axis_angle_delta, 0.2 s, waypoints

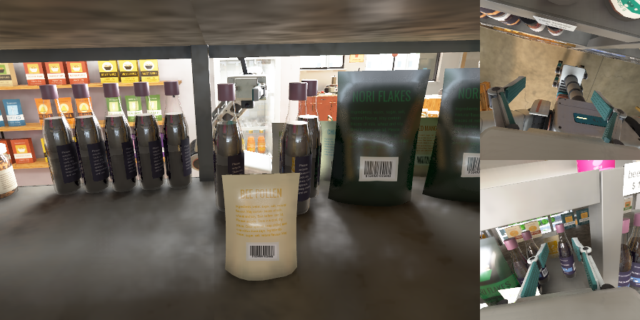R 498 -518 1660, 97 -22 -1, -22 -97 0, 57. L 327 218 1437, 0 0 -100, 0 -100 0, 144. Camera 1150 -567 1725, -95 7 -31, 8 100 -2

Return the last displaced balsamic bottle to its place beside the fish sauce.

right position: -5.1 0.5 -0.5; rotation: 0.04 0.34 0.94 5.3; gripper: 6.0
left position: 0.0 0.0 0.0; rotation: 0.58 -0.78 0.25 0.1
